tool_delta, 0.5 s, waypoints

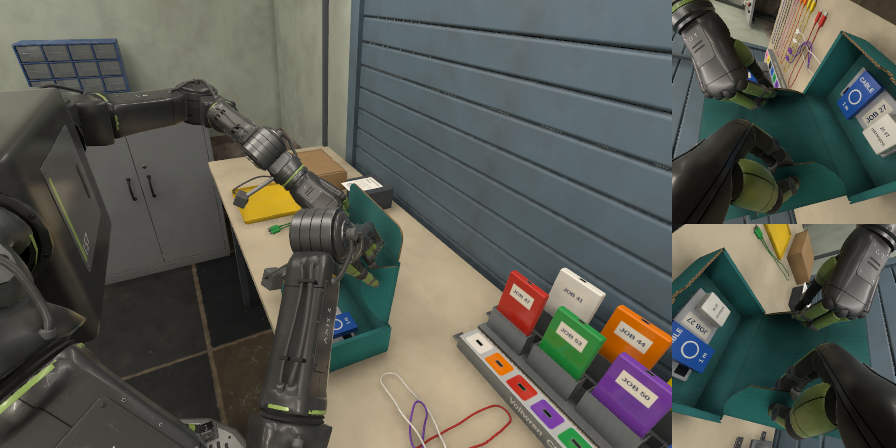R 73 417 475, 58 81 8, -15 1 99, 0, tips 17 36 124, 24 51 126, 6 48 122, -10 43 56, -22 42 51. L 14 417 613, 48 81 33, -57 0 82, 0, tips 18 -38 123, 22 -55 125, 6 -50 123, -10 -43 56, -22 -42 51. Base. Camera 592, 1 55 84, 100 -2 0

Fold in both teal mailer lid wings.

R504467501476498469544t498477500i500521500m501524503r500498506l500498504 L502534499523498530543t497524500i500482500m500477502r500502505l500502504 B500500500
